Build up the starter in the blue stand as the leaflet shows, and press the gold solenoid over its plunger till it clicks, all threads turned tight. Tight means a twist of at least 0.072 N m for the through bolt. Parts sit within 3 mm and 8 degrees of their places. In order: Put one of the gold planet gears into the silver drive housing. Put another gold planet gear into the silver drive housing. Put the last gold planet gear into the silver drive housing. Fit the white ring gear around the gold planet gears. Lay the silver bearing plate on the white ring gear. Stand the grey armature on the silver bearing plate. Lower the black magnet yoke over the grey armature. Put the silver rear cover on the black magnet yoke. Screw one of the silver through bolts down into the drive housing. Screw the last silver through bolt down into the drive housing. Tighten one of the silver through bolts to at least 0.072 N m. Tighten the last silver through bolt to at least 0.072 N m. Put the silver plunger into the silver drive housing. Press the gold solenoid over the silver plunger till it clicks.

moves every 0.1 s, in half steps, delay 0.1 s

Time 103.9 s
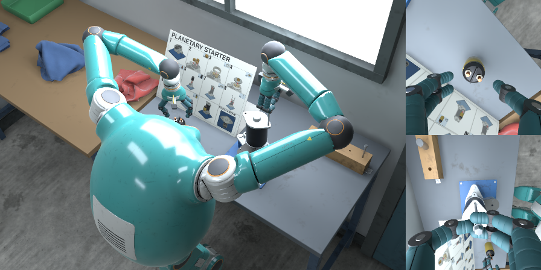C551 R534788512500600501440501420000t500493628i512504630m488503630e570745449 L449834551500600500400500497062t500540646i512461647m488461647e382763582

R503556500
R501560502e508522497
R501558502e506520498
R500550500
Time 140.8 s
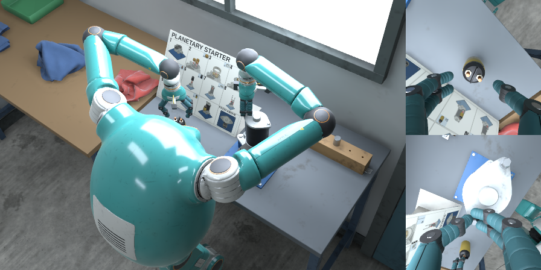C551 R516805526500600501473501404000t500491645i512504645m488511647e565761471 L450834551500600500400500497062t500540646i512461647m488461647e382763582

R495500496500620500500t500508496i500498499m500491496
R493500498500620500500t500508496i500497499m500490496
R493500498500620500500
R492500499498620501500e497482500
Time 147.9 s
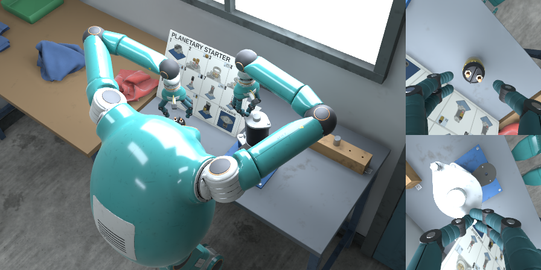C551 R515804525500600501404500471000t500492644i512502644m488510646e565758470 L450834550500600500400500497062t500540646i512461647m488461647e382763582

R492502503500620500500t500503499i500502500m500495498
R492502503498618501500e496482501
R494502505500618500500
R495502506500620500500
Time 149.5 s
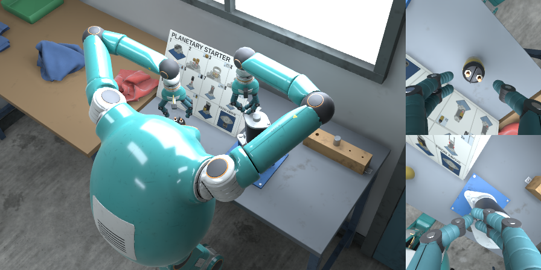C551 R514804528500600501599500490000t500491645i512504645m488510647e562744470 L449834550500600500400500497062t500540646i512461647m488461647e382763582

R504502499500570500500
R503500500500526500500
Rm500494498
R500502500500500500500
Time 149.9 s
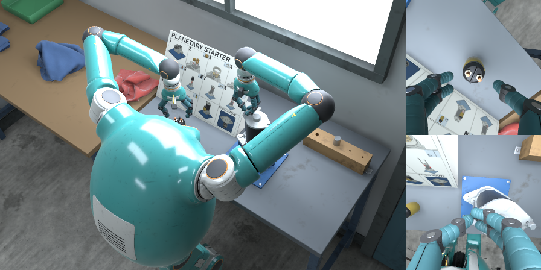C551 R515804528500600500586500449000t500492644i512504645m488510647e561741469 L449834550500600500400500497062t500540646i512461647m488461647e382763582

hold
Rt500502500m500496499
Rt500501500m500499500
R500500500t500499500i500501500m500501500
Rt500498500i500503500m500502500
Rt500496500i500504500m500503500
Rt500495500i500505500m500504500
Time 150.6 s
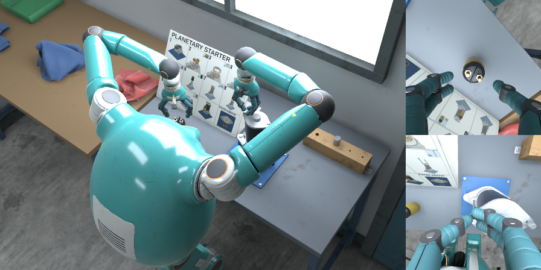C551 R515804528500600501586500449002t500490645i512506645m488512647e561741469 L449834551500600500400500497062t500540646i512461647m488461647e382763582

Rt500495500i500507501m500504500
Ri500506501m500502499
Ri500505501
hold
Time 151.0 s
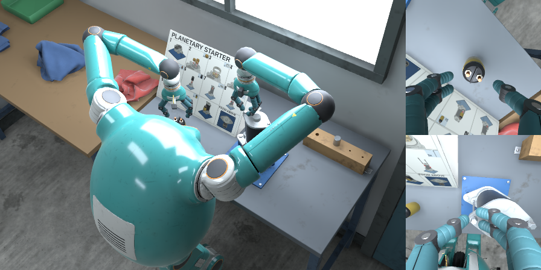C551 R515804528500600501586500449012t500485645i512512646m488515647e561741469 L449834551500600500400500497062t500540646i512461647m488461647e382763582

R500500500500492500500
R498500501500452500500
R495500504500408500500
R494500502500384500500i500501500e502516506
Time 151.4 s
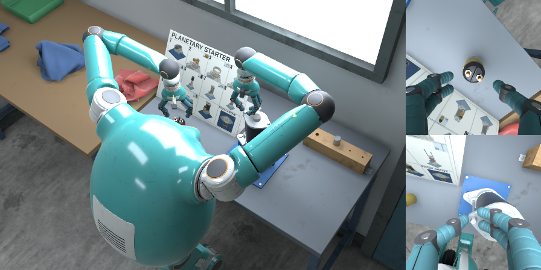C551 R515804528500600501596500472013t500485645i512514646m488515646e561742469 L449834551500600500400500497062t500540646i512461647m488461647e382763582

R494502499500380500500
R493500498500380500500
R495502496500380500500
R498500497501380502500e504514502
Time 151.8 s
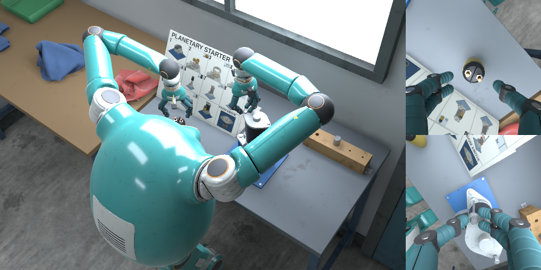C551 R513804527500600500583499556013t500484645i512515646m488515646e562746471 L449834550500600500400500497062t500540646i512461647m488461647e382763582

R496500495500382500500
R498500494500382500500
R498498494500380500500
R501500494500380500500e503514498
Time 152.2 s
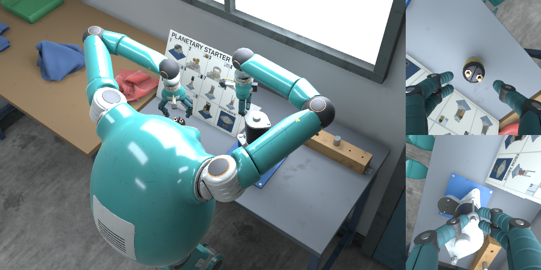C551 R513804526500600501509499600013t500484645i512515646m488515646e563750471 L449834551500600500400500497062t500540646i512461647m488461647e382763582

R502500496500380500500
R504500495500380500500
R504504495500380500500
R503500498500380500500e506512498
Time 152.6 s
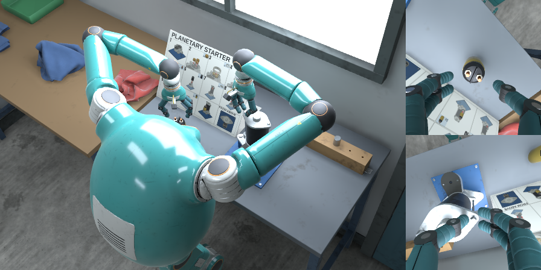C551 R513804525500600501428500570013t500484645i512515646m488515646e564753471 L449834550500600500400500497062t500540646i512461647m488461647e382763582

R506500498500382500500
R506500498500380500500
R506500501500380500500
R504500502500380500500e500510500
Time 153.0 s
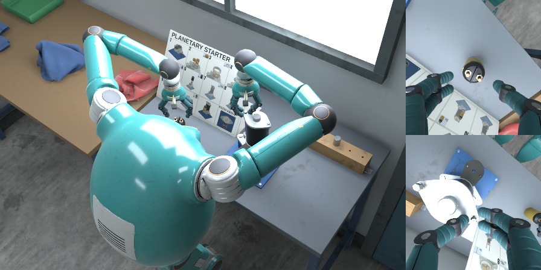C551 R514804525500600501401500488013t500484645i512515646m488515646e565757470 L450834551500600500400500497062t500540646i512461647m488461647e382763582

R505500504500380500500t500503500i500496500m500497500
R505500504502380499500m500496500
R504502505500382500500t500504500i500495500
R502502506500382500500t500504500i500495500m500496500
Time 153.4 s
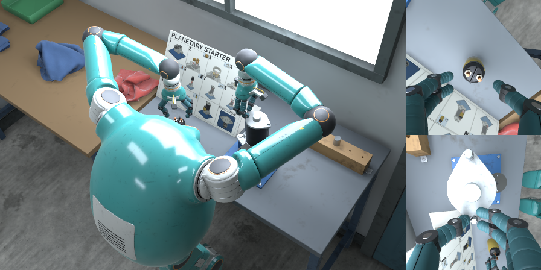C551 R515804526500600501446501416008t500487645i512512646m488512646e565760471 L449834550500600500400500497062t500540646i512461647m488461647e382763582

R502502506500380500500i500495500m500496500e499508506
R501502504500380500500t500504500i500495500m500501500
R499500506500388500500t500499500i500498500m500499500
R498500504500430500500t500503499i500498499m500497499
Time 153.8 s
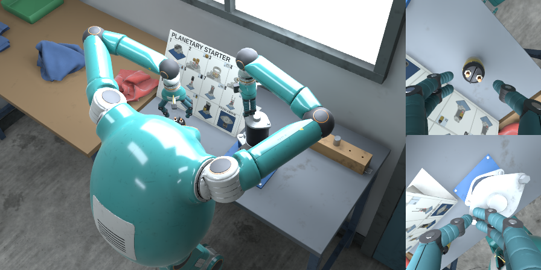C551 R515805527500600500530500405002t500490645i512507647m488512647e564762472 L449834550500600500400500497062t500540646i512461647m488461647e382763582

R500500500500482500500t500506497i500496497m500492497
R500500497502544499500t500508497m500492497
R502500496500594500500t500503498i500499499m500495498
R501502494500616500500e503486490
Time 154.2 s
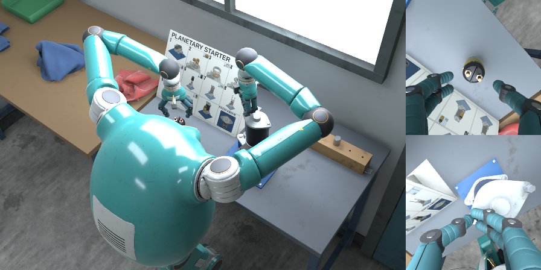C551 R515804527501600501527501404000t500492644i512504644m488510646e564763473 L449834551500600500400500497062t500540646i512461647m488461647e382763582

R500502493500620500500t500502500
R498500494500620500500t500502500i500500501
R496502495500620500500
R495502496500618500500e500484497
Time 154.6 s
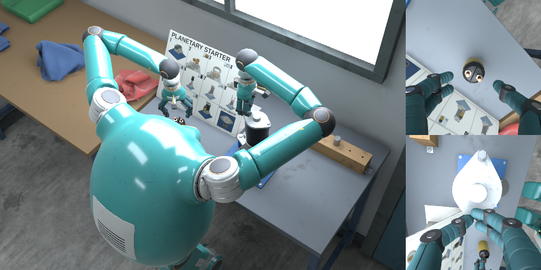C551 R515804526500600501443501418000t500492644i512504645m488510646e565761471 L449834550500600500400500497062t500540646i512461647m488461647e382763582

R493502498500618500500
R494502499498620501500
R493502500500620500500
R493502500500620500500e497482500
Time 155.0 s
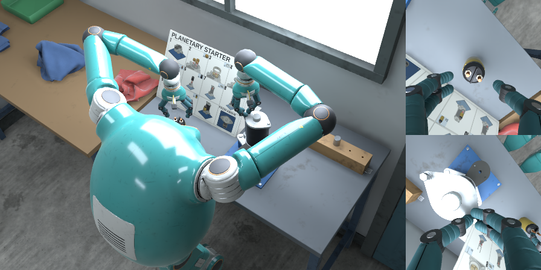C551 R514804525500600500400500492000t500492644i512504645m488510646e565758470 L450834550500600500400500497062t500540646i512461647m488461647e382763582

R492502503501620502500
R494502505501620502500t500503499m500497499
R495502506500618500500
R496502508498618501500e495482504
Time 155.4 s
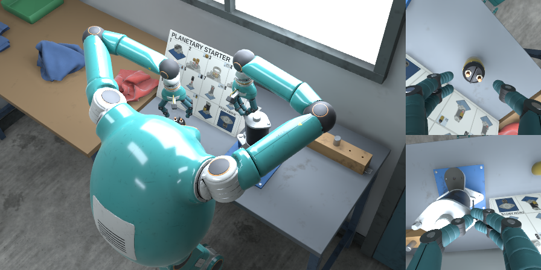C551 R513804525500600501431500572000t500491645i512504645m488509646e564754470 L450834550500600500400500497062t500540646i512461647m488461647e382763582

R496502508500620500500e496480501
R499502508500620500500e496482501
R500502507500620500500
R501502509501620502500m500498500
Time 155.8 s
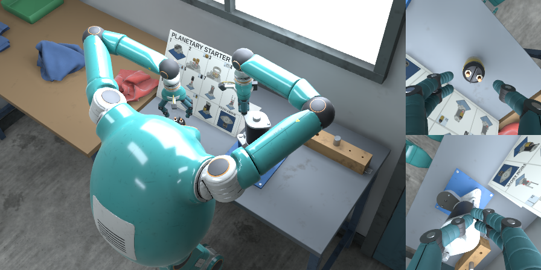C551 R513804526500600500512500599000t500491645i512504645m488509646e563750471 L449834550500600500400500497062t500540646i512461647m488461647e382763582

R503502508500620500500
R505502506500620500500e496478495
R504502505500620500500
R505502504500620500500
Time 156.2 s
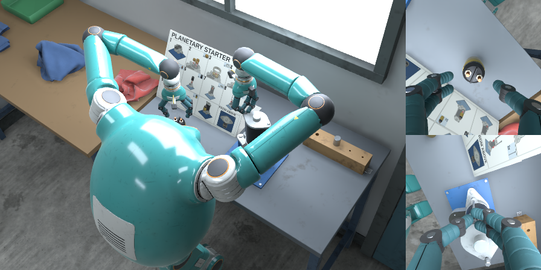C551 R513804527500600500585499553000t500491645i512504645m488509646e562747471 L449834550500600500400500497062t500540646i512461647m488461647e382763582

R507502502500620500500t500504499i500499500m500497499
R506502501500618500500m500496499
R506502501500610500500e497480492
R504502499500570500500
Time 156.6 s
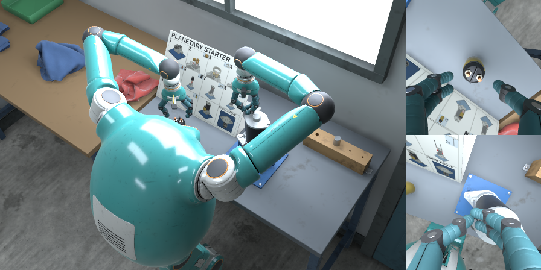C551 R514804528500600500595500469000t500493645i512504645m488509646e562744470 L449834550500600500400500497062t500540646i512461647m488461647e382763582

R503502500500528500500
hold
hold
R500500500500500500500
hold
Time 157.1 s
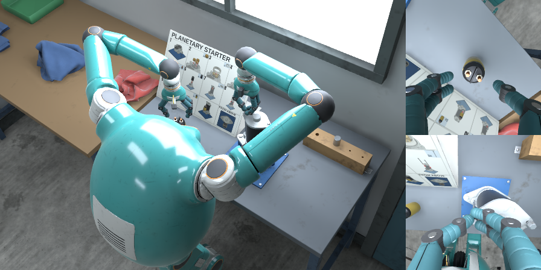C551 R515804528500600500586500449000t500493645i512504646m488509646e561741469 L449834550500600500400500497062t500540646i512461647m488461647e382763582

hold
hold
R500500500500500500500
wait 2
Ri500498499m500495498
hold
Rt500501499i500499499m500498499
R500502500500498500500t500499500i500501500m500501500
Rt500498500i500502500m500502500
